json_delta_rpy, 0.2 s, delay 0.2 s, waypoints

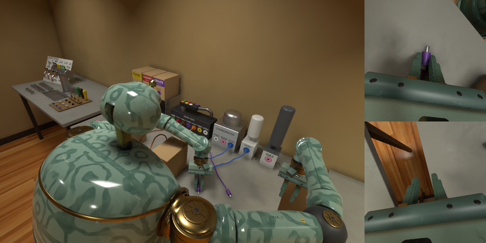R 525 -423 132, -27 -1 -96, 5 100 -2, 27. L 426 -84 15, -36 -23 -91, -53 85 0, 16. Base. Camera -106 -345 732, 70 50 -51, 60 -80 4

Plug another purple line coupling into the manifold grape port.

{"right": {"position": {"x": -1.9, "y": 56.5, "z": -5.2}, "rotation": {"roll": 0.0, "pitch": 1.2, "yaw": 13.2}}, "left": {"position": {"x": 6.6, "y": 14.0, "z": 36.9}, "rotation": {"roll": -0.1, "pitch": -0.1, "yaw": 0.0}, "grip": 0.00}, "base": {"forward": 0.3, "left": -0.1, "turn_left": 0.0}}
